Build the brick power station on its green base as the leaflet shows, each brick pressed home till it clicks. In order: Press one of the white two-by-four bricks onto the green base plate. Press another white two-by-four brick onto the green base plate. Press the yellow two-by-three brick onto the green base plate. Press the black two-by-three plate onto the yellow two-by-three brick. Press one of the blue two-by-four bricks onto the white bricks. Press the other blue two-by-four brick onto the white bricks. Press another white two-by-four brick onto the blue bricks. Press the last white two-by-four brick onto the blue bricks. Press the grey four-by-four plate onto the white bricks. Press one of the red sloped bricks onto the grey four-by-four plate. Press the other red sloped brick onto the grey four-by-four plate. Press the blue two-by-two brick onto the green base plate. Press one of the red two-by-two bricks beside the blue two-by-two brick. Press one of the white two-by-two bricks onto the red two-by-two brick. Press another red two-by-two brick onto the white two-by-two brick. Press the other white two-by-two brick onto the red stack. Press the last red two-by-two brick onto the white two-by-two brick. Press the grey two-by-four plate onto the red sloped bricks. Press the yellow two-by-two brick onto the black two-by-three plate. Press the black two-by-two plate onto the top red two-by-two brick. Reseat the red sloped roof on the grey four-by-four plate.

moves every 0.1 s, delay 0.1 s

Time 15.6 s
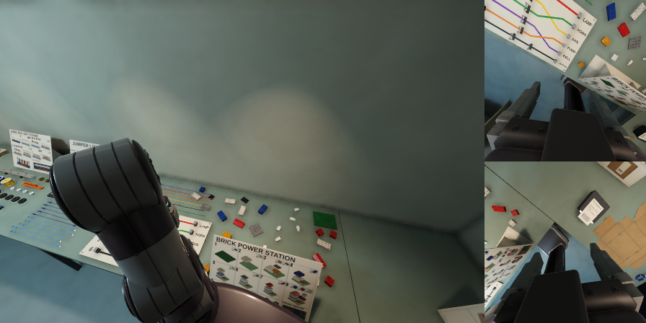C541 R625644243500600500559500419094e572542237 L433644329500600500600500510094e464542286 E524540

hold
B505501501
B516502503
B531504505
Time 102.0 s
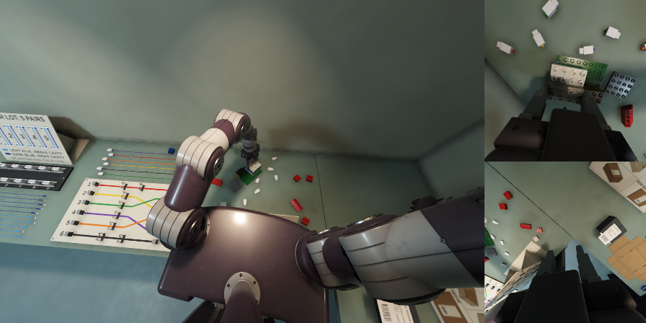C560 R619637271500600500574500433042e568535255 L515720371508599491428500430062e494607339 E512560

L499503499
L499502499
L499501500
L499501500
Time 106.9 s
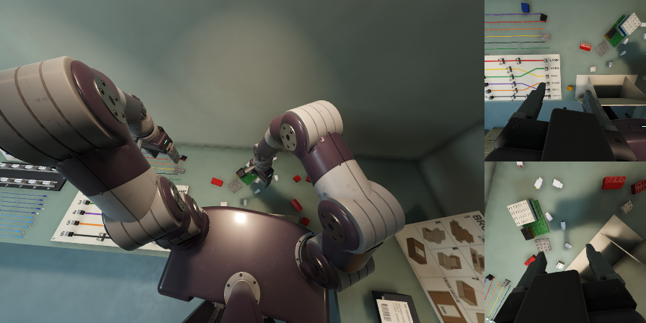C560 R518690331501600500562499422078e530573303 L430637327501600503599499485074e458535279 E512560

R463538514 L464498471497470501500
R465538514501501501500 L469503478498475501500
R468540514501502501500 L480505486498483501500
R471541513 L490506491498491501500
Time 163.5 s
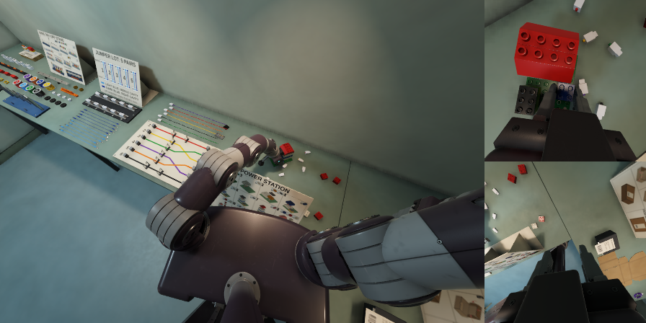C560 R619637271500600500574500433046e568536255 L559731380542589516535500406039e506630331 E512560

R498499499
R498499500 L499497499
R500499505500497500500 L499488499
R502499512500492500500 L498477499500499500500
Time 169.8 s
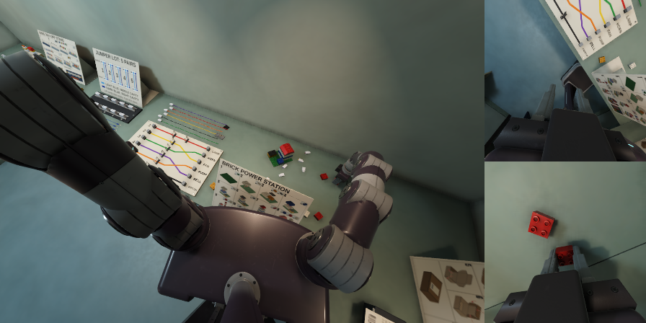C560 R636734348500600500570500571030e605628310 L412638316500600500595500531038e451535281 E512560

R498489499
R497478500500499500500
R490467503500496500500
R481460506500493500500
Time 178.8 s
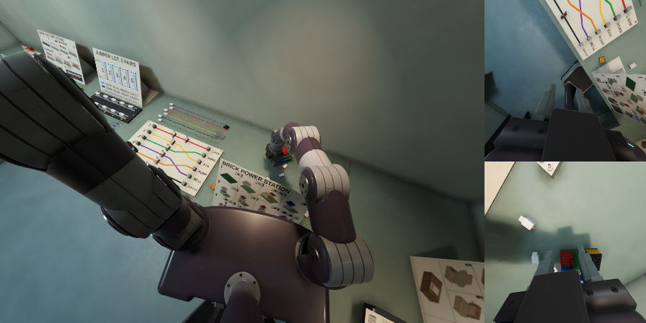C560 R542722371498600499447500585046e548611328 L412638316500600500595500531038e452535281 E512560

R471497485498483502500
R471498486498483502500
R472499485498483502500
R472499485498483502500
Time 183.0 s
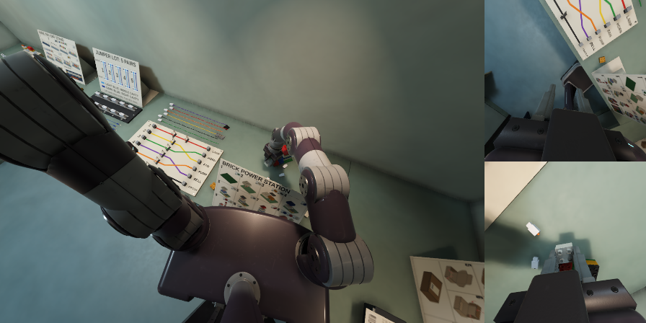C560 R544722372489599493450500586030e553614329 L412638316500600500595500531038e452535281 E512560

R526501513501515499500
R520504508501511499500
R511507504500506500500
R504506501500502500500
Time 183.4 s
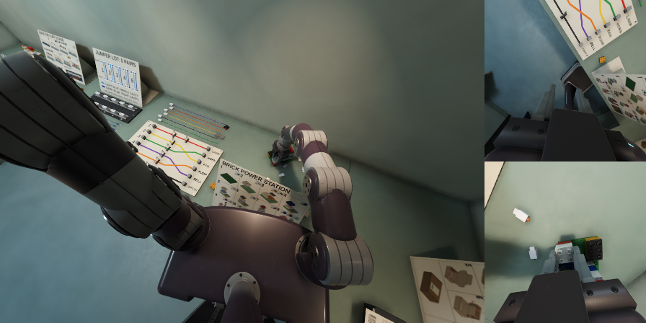C560 R552723377489599496465500594030e557617329 L412638316500600500595500531038e451535281 E512560

hold
hold
hold
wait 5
R502499498500501500500
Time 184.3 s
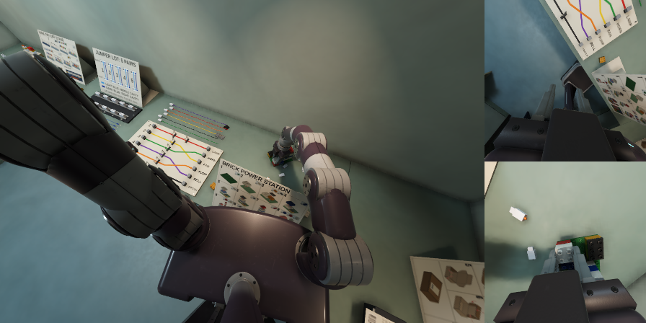C560 R552725377489599495465500594030e558620329 L412638316500600500595500531038e452535281 E512560

R503500498
hold
R501501499
R500503499
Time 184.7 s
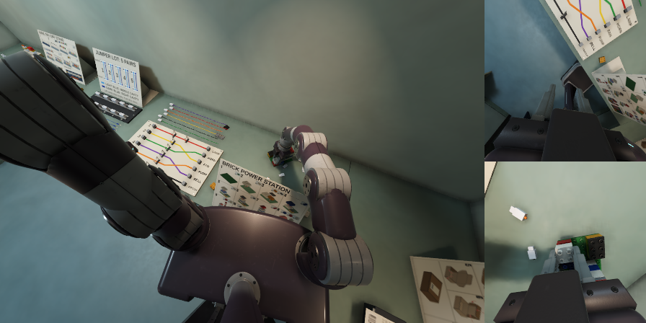C560 R553725377489599495466501594030e558620329 L412638316500600500595500531038e452535281 E512560

R500503499
R501502499501500500500
R501502499
R501502499
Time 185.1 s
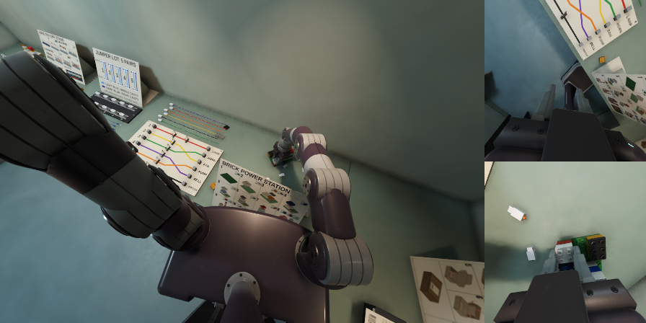C560 R553726377489599496466500594030e558621329 L412638316500600500595500531038e452535281 E512560

hold
hold
R501506499
R501509499
R501510499
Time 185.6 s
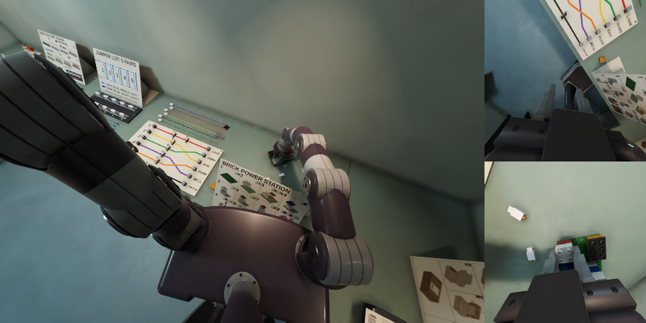C560 R553727377489599496466500594030e559622329 L412638316500600500595500531038e452535281 E512560

R501510499
R501511499
R501510499
R501506499
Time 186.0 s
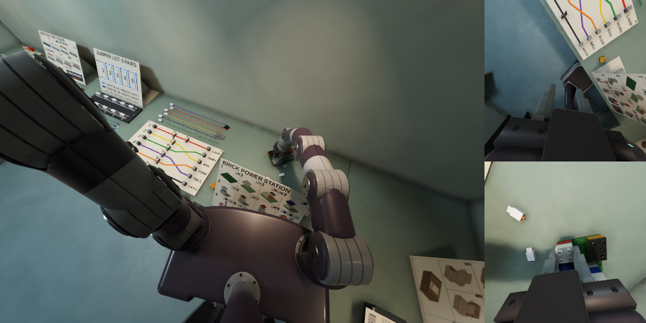C560 R553727378488599496466500594030e559624330 L412638316500600500595499531038e452535282 E512560

R501502499
R501501499
hold
hold
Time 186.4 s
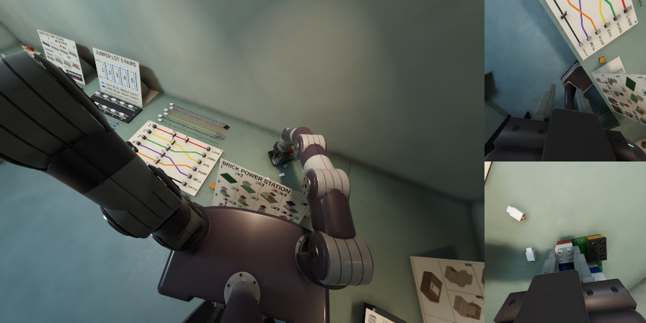C560 R553727377488599496466500594030e558622329 L412638316500600500595500531038e452535281 E512560

R500501498500500500516
hold
hold
hold
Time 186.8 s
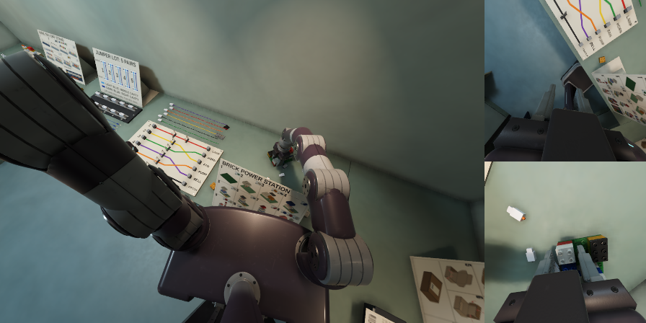C560 R553727376488599495466501594046e558623329 L412638316500600500595500531038e452535281 E512560

R501497499
R501489499
R501479499
R502468498
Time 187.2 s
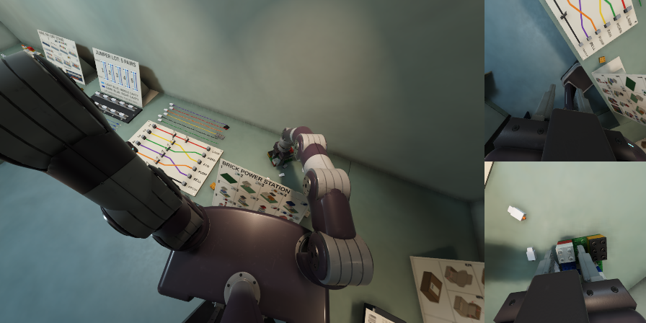C560 R553724376489599496466500594046e558617329 L412638316500600500595500531038e452535281 E512560

R507463494
R520474484500501499500
R533489475500502498500
R540497472501503498500e523479495 Le500501500
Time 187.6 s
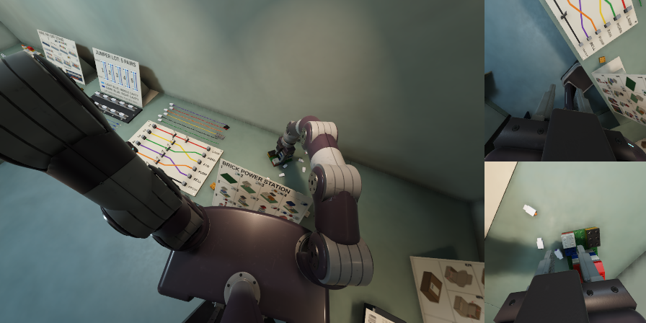C560 R559713372490599497467500595046e563602327 L412638316500600500595500531038e452535281 E512560

R543500474500503498500e526484495 Le500502500
R544501477500502497500
R545501479500502497500
R547501482500502497500
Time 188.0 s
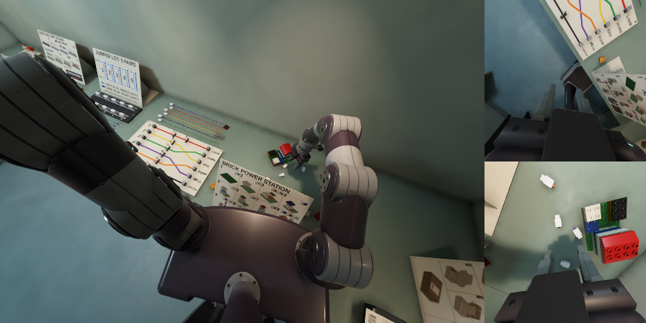C560 R575712363492600498471500596046e571597325 L412638316500600500595500531038e451535281 E512560

R547503484500502497500
R548504487500503497500
R549506491501503497500
R549508494501502497500
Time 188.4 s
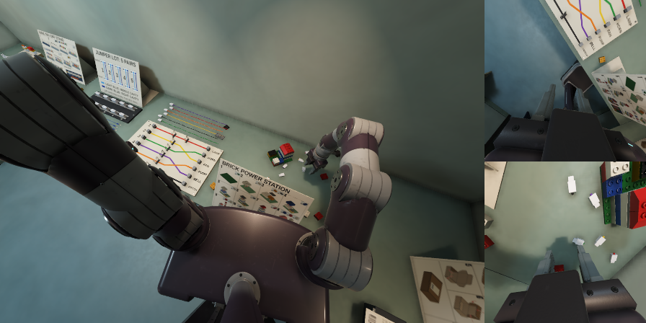C560 R598714356496600499475500597046e587599320 L412638316500600500595500531038e452535281 E512560

R547510496500502497500
R541514498500502497500
R533517500
R520515500501501498500
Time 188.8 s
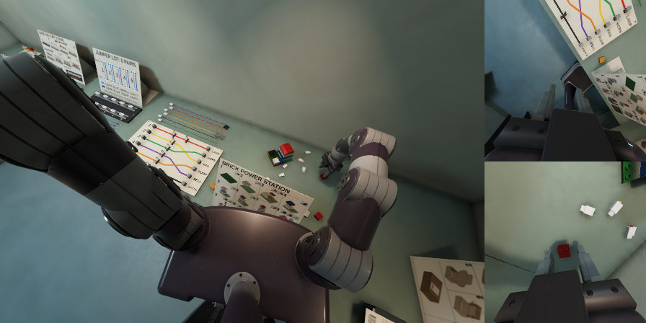C560 R615718355498600500478500597046e594606318 L412638316500600500595500531038e451535281 E512560

R509511500
R502505500
R500501500
hold
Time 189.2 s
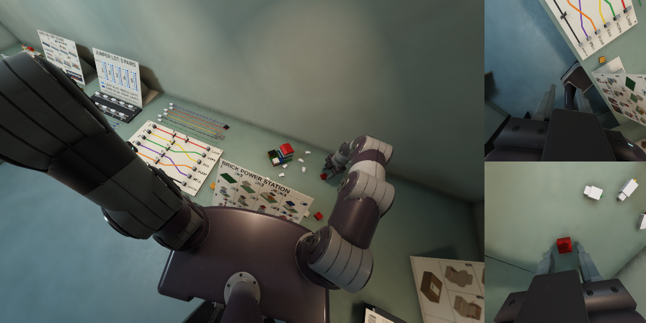C560 R620724355500600500479500598046e597612317 L412638316500600500595500531038e451535281 E512560

hold
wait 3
R499499500
hold
hold
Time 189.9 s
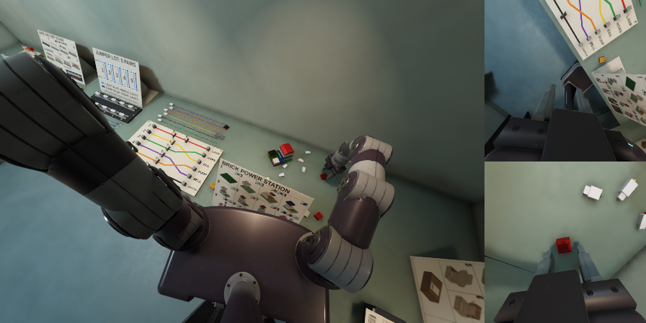C560 R620724355500600500479500598046e597613317 L412638316500600500595500531038e451535281 E512560

hold
R501507498500501500500
R501516497
R500519497500501500500
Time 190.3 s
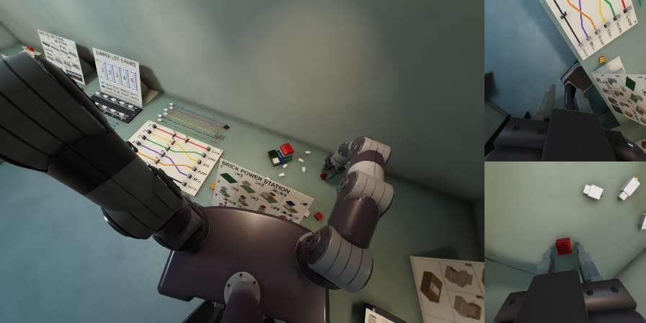C560 R620727355500600500479500598046e597616317 L412638316500600500595500531038e452535281 E512560

R500517499
R500512499
R500506499
R500502499
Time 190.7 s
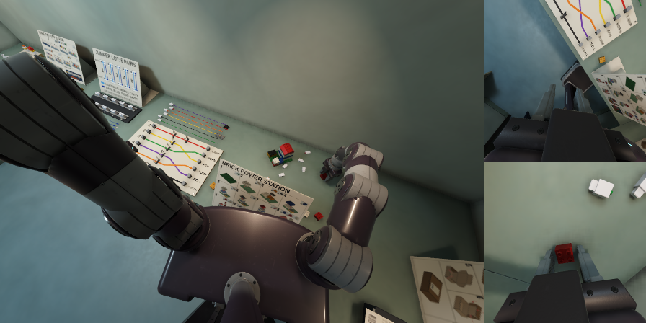C560 R620733355500600500480500598046e597622317 L412638316500600500595500531038e451535281 E512560

hold
hold
R500499500500500500460
R500499500500500500460
R500499499500500500460
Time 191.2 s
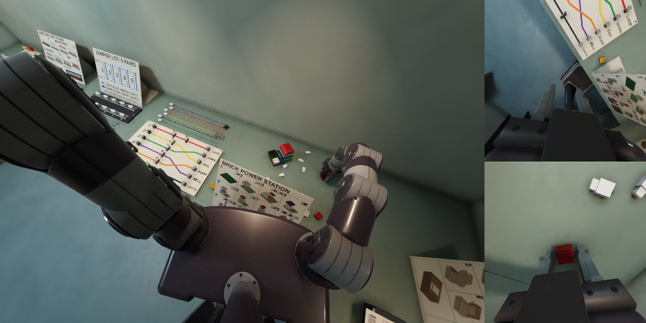C560 R620733355500600500480500598030e597623317 L412638316500600500595500531038e451535281 E512560

R500499499500500500490
R499497499500500500490
R497489499500500500490
R493480499
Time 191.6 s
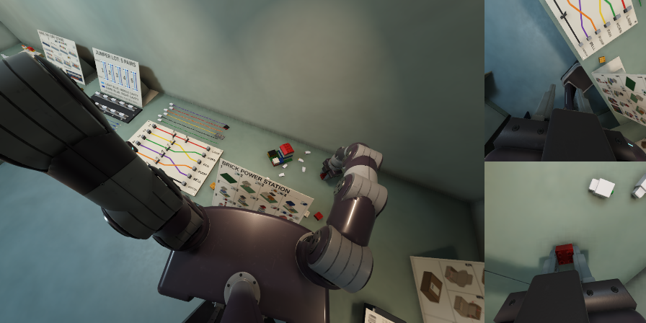C560 R620732355500600500480500598030e597620317 L412638316500600500595500531038e451535281 E512560

R480475498500499500500
R466475498500498500500
R457479500499497501500
R452484503499497501500
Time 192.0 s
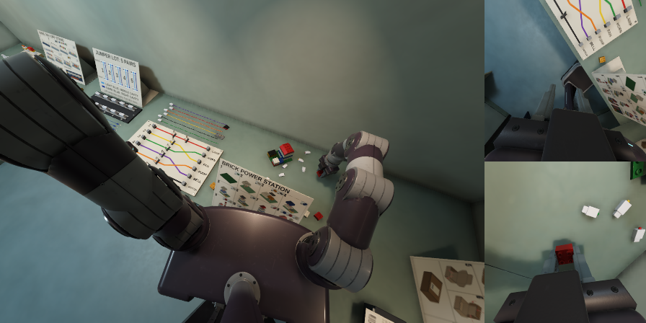C560 R607721355501600500477500597030e590606320 L412638316500600500595500531038e451535281 E512560

R450489506500497501500
R450492508500497501500
R450494511500497501500
R451496514500497501500
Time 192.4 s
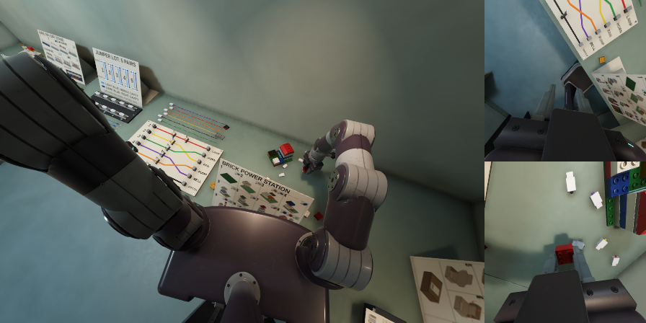C560 R588718358501600500474500597030e580601323 L412638316500600500595500531038e452535281 E512560

R452497517500497501500
R453498520500497501500
R455498524500497501500
R457499525500497501500
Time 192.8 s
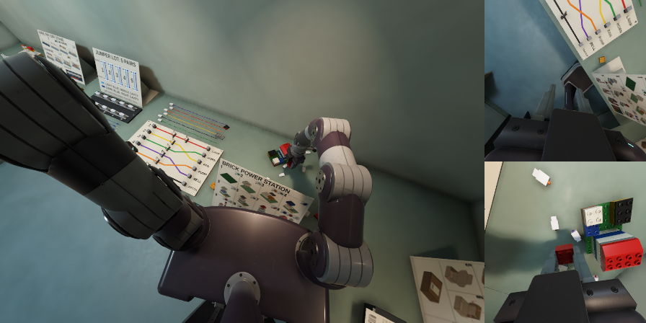C560 R568717366501600500469500595030e566601327 L412638316500600500595500531038e452535281 E512560

R463501524
R470503521501498500500
R481506514
R492508506
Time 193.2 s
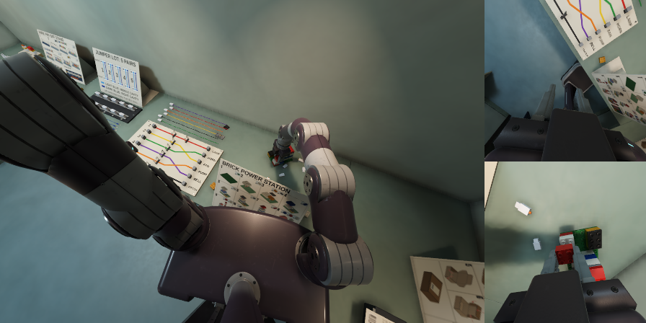C560 R552718376501600499466501594030e554610329 L412638316500600500595500531038e452535280 E512560

hold
R500501499
hold
hold
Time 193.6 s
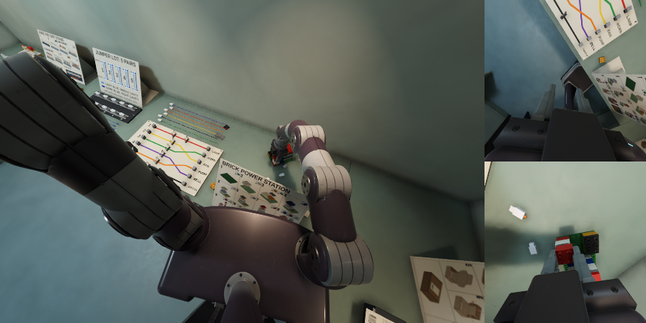C560 R552720377500600500466500594030e553612329 L412638316500600500595500531038e452535281 E512560

hold
hold
hold
R501499499
hold
hold
hold
hold
R501499499
hold
hold
hold
hold
R501499499
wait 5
R502500497
R502501496
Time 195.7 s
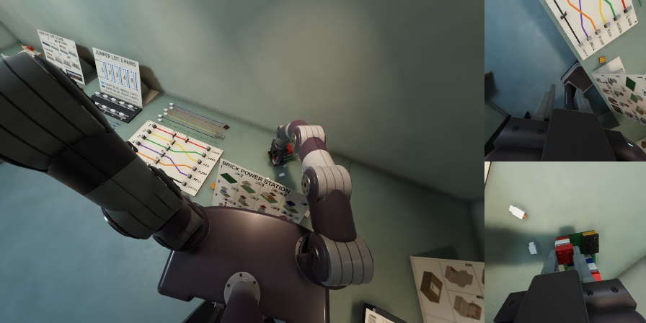C560 R552720377500600500466500594030e554612329 L412638316500600500595500531038e452535280 E512560

R502501497
R501501498
R501502499
R500503499
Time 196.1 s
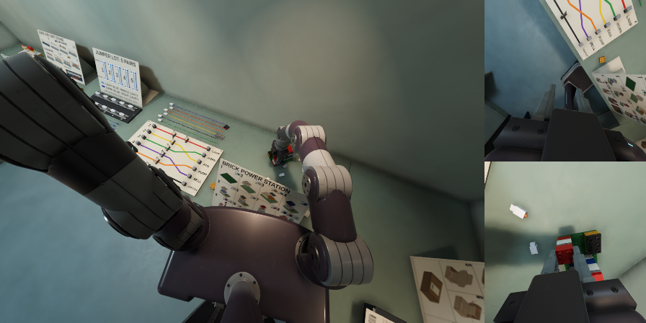C560 R552721376500600500466500594030e554612329 L412638316500600500595500531038e452535281 E512560

R500503499
R501502499
hold
hold
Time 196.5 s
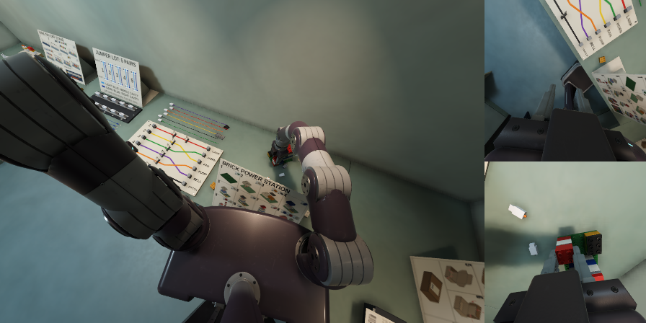C560 R552722377500600500466500594030e554613329 L412638316500600500595500531038e452535281 E512560

hold
R501506499
R501509499
R501510499
